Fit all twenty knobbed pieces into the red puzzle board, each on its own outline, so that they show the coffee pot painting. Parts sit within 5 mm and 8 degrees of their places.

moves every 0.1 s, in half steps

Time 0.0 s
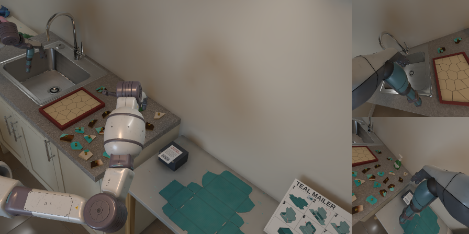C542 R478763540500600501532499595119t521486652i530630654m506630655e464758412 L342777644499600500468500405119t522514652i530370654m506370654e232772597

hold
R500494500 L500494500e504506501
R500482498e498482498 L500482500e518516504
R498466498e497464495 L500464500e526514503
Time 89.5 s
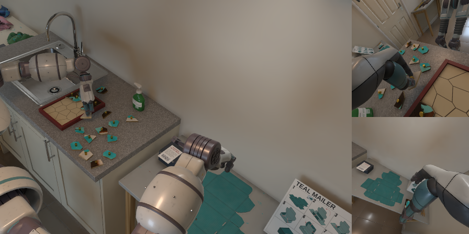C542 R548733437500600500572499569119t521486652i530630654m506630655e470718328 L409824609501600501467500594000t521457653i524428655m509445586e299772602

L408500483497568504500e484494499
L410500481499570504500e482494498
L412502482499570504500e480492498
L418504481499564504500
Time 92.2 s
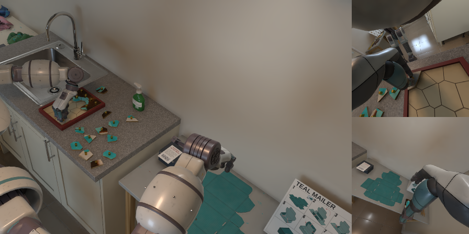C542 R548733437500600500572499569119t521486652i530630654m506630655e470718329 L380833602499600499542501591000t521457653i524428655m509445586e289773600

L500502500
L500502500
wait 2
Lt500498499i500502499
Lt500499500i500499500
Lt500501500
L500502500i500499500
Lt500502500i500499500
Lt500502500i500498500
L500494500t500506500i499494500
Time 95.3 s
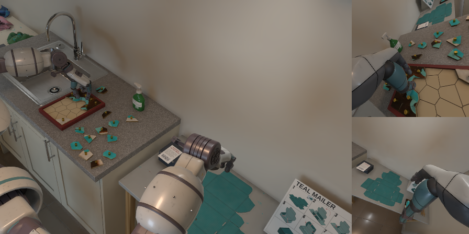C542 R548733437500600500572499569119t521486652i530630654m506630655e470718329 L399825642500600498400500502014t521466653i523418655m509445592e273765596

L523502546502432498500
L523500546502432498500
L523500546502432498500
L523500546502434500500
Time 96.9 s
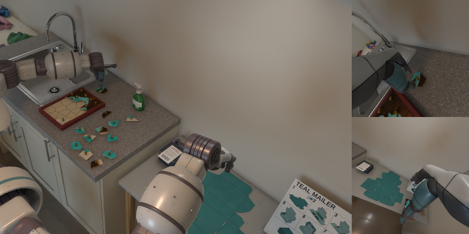C542 R548734437500600500572500569119t521486652i530630654m506630655e470718329 L418829679502600499529499404014t521466653i523418655m509445592e320769603

L506526511502482502500
L501522504502492502500
L500510500
L500502500
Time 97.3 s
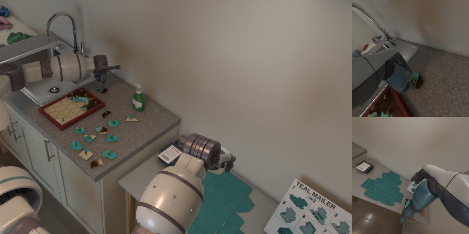C542 R548733437500600500572499569119t521486652i530630654m506630655e470717328 L419832681501600500537500407014t521466653i523418655m509445592e325771602

hold
hold
hold
hold
L500508498t500496500i500504500
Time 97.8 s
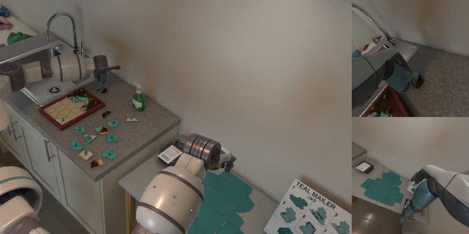C542 R548733437500600500572499569119t521486652i530630654m506630655e470718328 L419833681501600500537500407014t521466653i523418655m509445592e325771602

L502516498t501495500i501506500
L502522498t501495500i501506500
L502518500t500495500i501506500
L500514500t500496500i501505500
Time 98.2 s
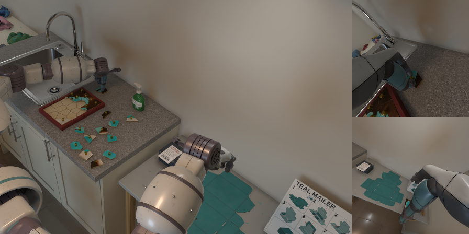C542 R548733437500600500572499569119t521486652i530630654m506630655e470718328 L419837681501600500537500407004t522460653i524425655m509445592e326773602

L500510500t500496500i501506500
Lt500495500i501506500
Lt500498500i500502500
Lt500497499i500504499m500500499
Li500504498m500500497
Lt500495498i501506498m500501496
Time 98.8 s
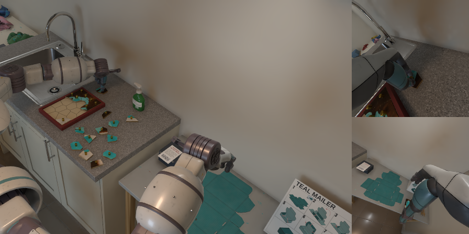C542 R548733437500600500572499569119t521486652i530630654m506630655e470718328 L419837681501600500537500407000t522458653i524429655m509445591e326773602

Lm500500496
L500494500t500495499m500500497
L500484500500502500500
L496462497500508500500
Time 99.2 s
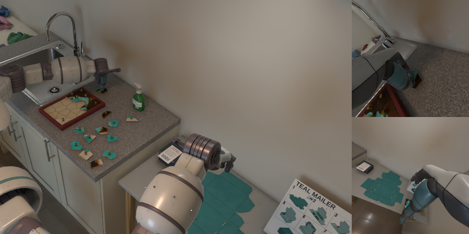C542 R548733437500600500572499569119t521486652i530630654m506630655e470718328 L419836681500600500537500407000t521457653i525429655m509446587e326773602

L491446494500516500500e466472507
L482442486500536500500e433470509
L474452478500554500500e405476505
L465474472498564500500e392486498
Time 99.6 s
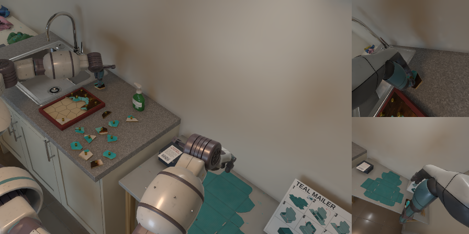C542 R548734437500600500572499569119t521486652i530630654m506630655e470718329 L416826678500600501514501401000t521457653i525429655m509446587e313768603

L467488473498566498500e395490493
L467500473498568498500e402492490
L467502473498568500500
L469500473498566500500
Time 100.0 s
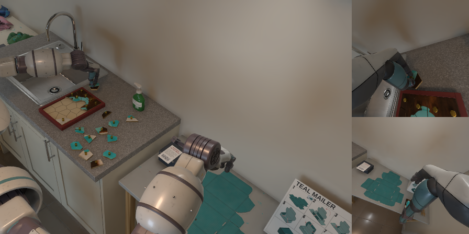C542 R548733437500600500572499569119t521486652i530630654m506630655e470718328 L409825672499600500466500406000t521457653i525429655m509446587e293766602

L469498473498566498500
L467500473498568498500
L467500473498568498500
L467500473496566497500
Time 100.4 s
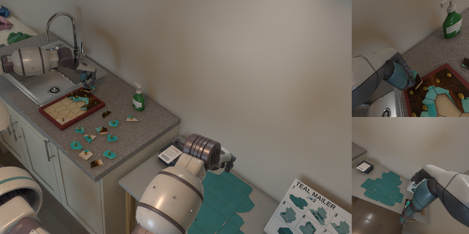C542 R548733437500600501572499569119t521486652i530630654m506630655e470718328 L402824666499600501426500433000t521457653i525429655m509446587e280765598

L468500475496566499500e468494489
L468502475498566500500e479496494
L469500473498566500500t502495499m500500499
L466502475498566500500
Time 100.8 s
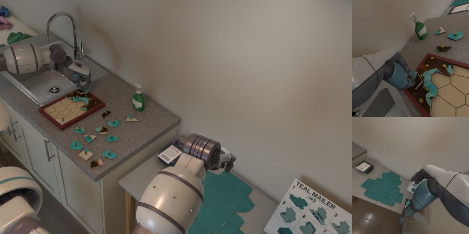C542 R548733437500600500572499569119t521486652i530630654m506630655e470718329 L396824661499600501403499474000t521457653i525429655m509446586e274765597

L468500475498568500500
L469502473498568500500
L469502473498566502500
L469500473498566502500e523506507
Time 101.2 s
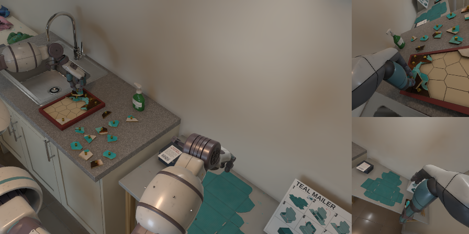C542 R548733437500600500572499569119t521486652i530630654m506630655e470718328 L389824655500600501402500522000t522457653i525429655m509446586e275767597

L469502471498568502500e531502510
L469502471498568502500
L469502473497568504500
L469502473497566504500
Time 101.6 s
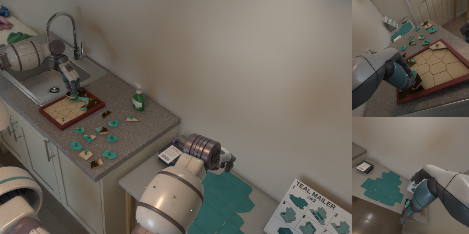C542 R548733437500600500572499569119t521486652i530630654m506630655e470718328 L382824650500600501424500565000t522457653i525429655m509446586e280768598

L471504474497566504500
L474510476497558504500e531500508
L480514479498548502500
L484520487500532502500
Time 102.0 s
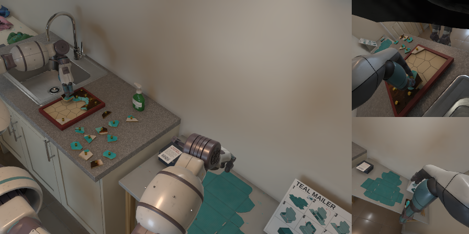C542 R548733437500600500572499569119t521486652i530630654m506630655e470718328 L377826645501600500456500590000t522457653i525429655m509446586e285768600

L491522492500518502500
L496518497
L500510500500502502500
L500504500
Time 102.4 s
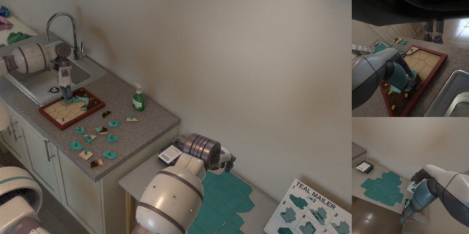C542 R548733437500600500572499569119t521486652i530630654m506630655e470718328 L375829644500600500464499593000t522457653i525429655m509446586e286770600

hold
hold
hold
hold
Le502492502
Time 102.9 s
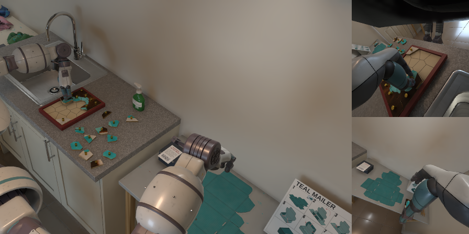C542 R548733437500600500572499569119t521486652i530630654m506630655e470718328 L375830644499600500464499593000t522457653i525429655m509446586e286770600

Le501476504
Le499468504
Le501468504
Le501468504
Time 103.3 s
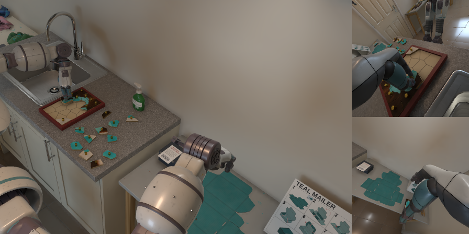C542 R548733437500600500572499569119t521486652i530630654m506630655e470718328 L375829644499600500464499593000t522457653i525429655m509446586e286764600

L500500500e503466505
Le502466502
Le505466503
Le507466504
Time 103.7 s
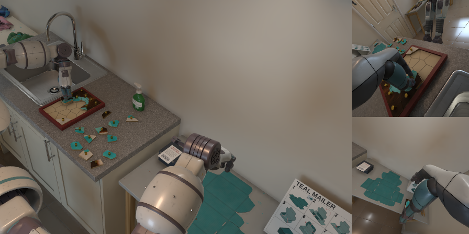C542 R548733437500600500572499569119t521486652i530630654m506630655e470718328 L375830644499600500464499593000t522457653i525429655m509446586e287757601

Le507466504
Le506464501
Le508466502
L502498500e512466502
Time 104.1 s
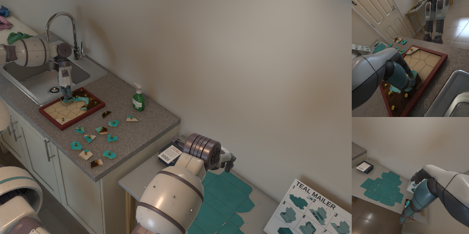C542 R548733437501600500572499569119t521486652i530630654m506630655e470718328 L375829644499600501464499593000t522457653i525429655m509446586e288750601

L500502498e514466503
Le510468500
L500498500
hold
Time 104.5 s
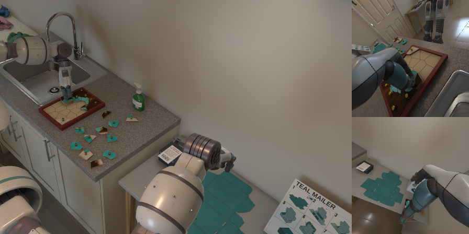C542 R548733437500600500572499569119t521486652i530630654m506630655e470717328 L375829644499600501464499593000t522457653i525429655m509446586e290744601

hold
hold
hold
L500500500498500500500
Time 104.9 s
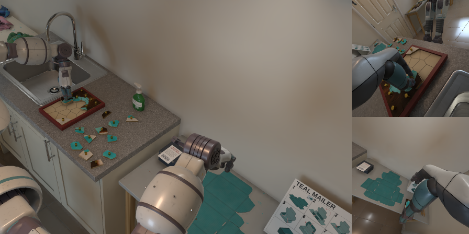C542 R548733437500600500572499569119t521486652i530630654m506630655e470717328 L375830644499600500464499593000t522457653i525429655m509446586e290744601

L500500500498496500500
L500500500498492500500e492512500
L500502500498492500500e490516500
L498506500e494516501
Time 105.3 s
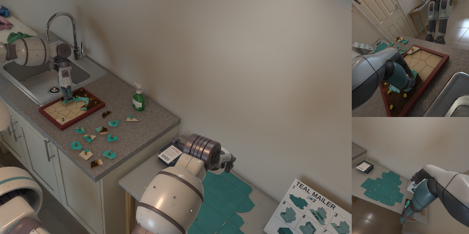C542 R548733437500600500572499569119t521486652i530630654m506630655e470718329 L375830644499600499460501592000t522457653i525429655m509446586e289746601

L500506502
L498510500
L500508502
L501506504
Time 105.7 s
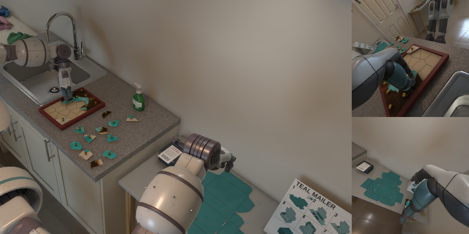C542 R548733437500600500572499569119t521486652i530630654m506630655e470718329 L375832644500600499460501592000t522457653i525429655m509446586e289748601

hold
L502504502
hold
L500504500
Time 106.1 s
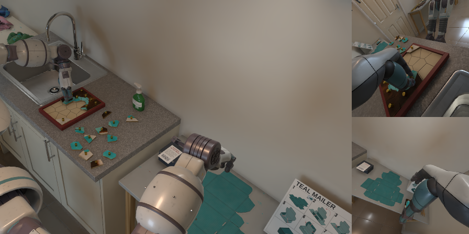C542 R548733437500600500572499569119t521486652i530630654m506630655e470718329 L375832645500600499460501592000t522457653i525429655m509446586e290748602

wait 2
L500500500
hold
Lt501496499i500503499
Lt500499500i500501500
Lt500501500i500499500
hold
Lt500501500i500499500
Lt500501500i500499500
L500498500t500504500i499496500
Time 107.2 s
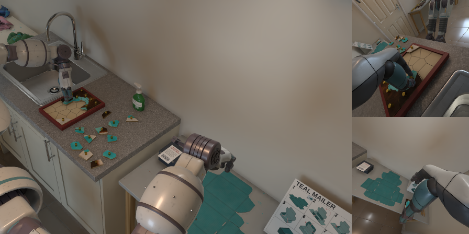C542 R548733437500600500572499569119t521486652i530630654m506630655e470718329 L375832645500600499460501592002t521459654i524427655m509446586e290748602

L500492500t500507500i499491499m500500502
L500482498t500508500i499490500m500500505
L507470487500492500500t500504500i499493500m500500503
L516464471500478500500m500500503
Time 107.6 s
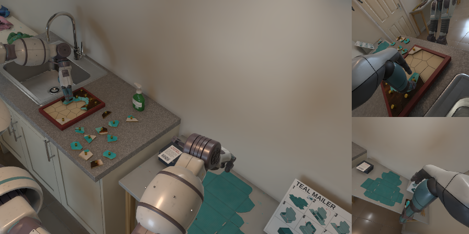C542 R548733437500600500572499569119t521486652i530630654m506630655e470718329 L376828643500600499456501590014t521466654i523417655m509446590e288747601

L531472441500458500500m499500503e440488484
L542488417500440500500e421488476
L548496406500432500500i500501500e422492474
L550498404498430498500m500500501e426498472
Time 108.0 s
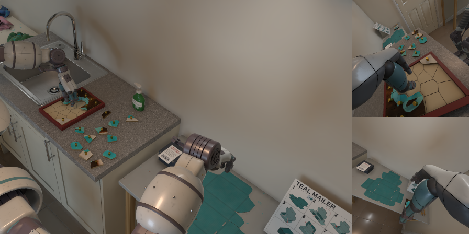C542 R547733437500600500572499569119t521486652i530630654m506630655e470718329 L385826626498600499423499564014t521466654i523417655m508446592e274745597

L550498408499432496500
L547502412501436496500
L543500419500444498500
L539498428499450496500e478492489
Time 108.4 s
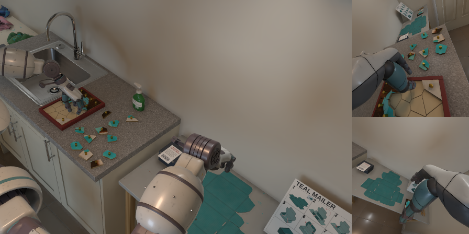C542 R548733437500600500572499569119t521486652i530630654m506630655e470718328 L394826609499600499403499525014t521466654i523418655m508446593e264744593

L534500434499452496500e489488494
L534500435500454498500e496494497
L531500437500458498500e504508501
L531500439500458498500e509512506
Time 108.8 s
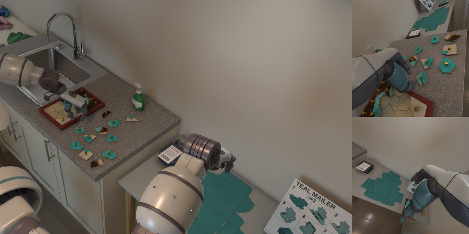C542 R548733437500600500572499569119t521486652i530630654m506630655e470717328 L401825596500600500400500492014t521466654i523418655m508446593e264743593

L531500437500456500500e520516510
L534502434500454500500
L538496434500452498500
L539500428500448500500
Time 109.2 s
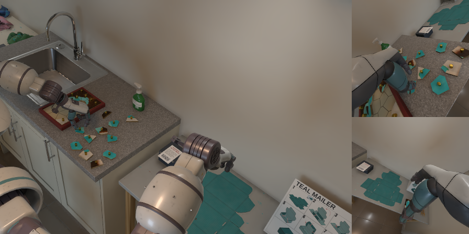C542 R547733437501600500572499569119t521486652i530630654m506630655e470718329 L408826582500600500409500459014t521466654i523418655m508446593e271745596

L542500423500442500500
L548500418500438500500
L549502412500436500500e665490532
L549502410500436502500e687488522
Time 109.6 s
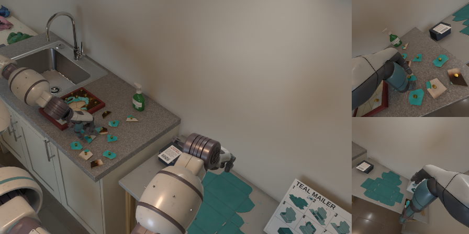C542 R548733437501600500572500569119t521486652i530630654m506630655e470718329 L417825564502600499435501424014t521466654i523418655m508446593e297744603

L549502410502436502500e702494509
L547506410501436504500e706508493
L549504410501434504500e705516477
L548506414499436504500e690518462
